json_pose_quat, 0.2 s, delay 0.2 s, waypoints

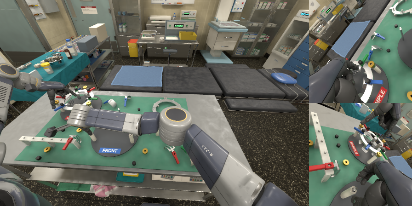R 431 353 109, 1 4 -100, 76 65 4, 33, tips 15 23 124, 24 71 126, 7 70 126, -10 41 63, -22 39 58. L 563 522 179, 0 0 -100, -88 48 0, 72, tips 15 12 123, 15 -105 124, 6 -44 74, -10 -40 66, -21 -38 60. Base. Camera 117 9 605, 73 4 -68, 6 -100 0
{"right": {"position": [0.431, 0.353, 0.109], "rotation": [0.001, -0.416, -0.909, -0.021], "gripper": 0.033, "thumb": [0.015, 0.023, 0.124], "index": [0.024, 0.071, 0.126], "middle": [0.007, 0.070, 0.126], "ring": [-0.010, 0.041, 0.063], "little": [-0.022, 0.039, 0.058]}, "left": {"position": [0.563, 0.522, 0.179], "rotation": [0.000, -0.509, 0.861, -0.001], "gripper": 0.072, "thumb": [0.015, 0.012, 0.123], "index": [0.015, -0.105, 0.124], "middle": [0.006, -0.044, 0.074], "ring": [-0.010, -0.040, 0.066], "little": [-0.021, -0.038, 0.060]}, "base": [0.000, 0.000, 0.000]}

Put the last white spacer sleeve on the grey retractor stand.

{"right": {"position": [0.445, 0.294, 0.199], "rotation": [0.002, -0.416, -0.909, -0.021], "thumb": [0.015, 0.022, 0.124], "middle": [0.007, 0.070, 0.125], "ring": [-0.010, 0.041, 0.065], "little": [-0.021, 0.039, 0.059]}, "left": {"position": [0.563, 0.521, 0.178], "gripper": 0.071, "index": [0.016, -0.106, 0.124], "ring": [-0.010, -0.040, 0.067]}}
